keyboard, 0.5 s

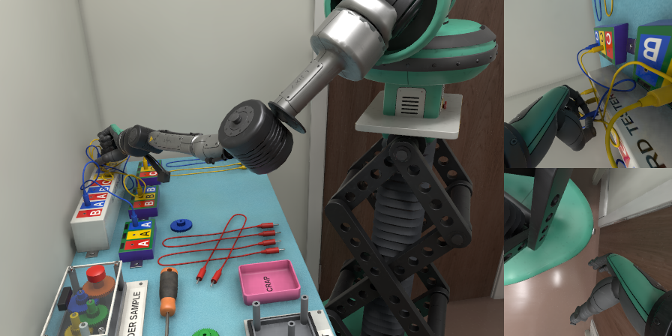R 457 869 1138, 64 73 -24, -63 68 37, 96, tips 15 -12 123, 21 106 124, 4 106 125, -13 107 122, -28 104 102. L -402 412 966, -90 42 4, -3 4 -100, 1, tips 18 -35 106, 18 -57 108, 7 -44 65, -10 -43 58, -21 -41 53. Base. Camera 1319, -1 42 91, 100 3 0

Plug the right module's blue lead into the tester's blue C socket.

L> f7 w1 x1 thumb 0 -7 -4 index 1 7 -4 middle 0 0 1 ring 0 1 0
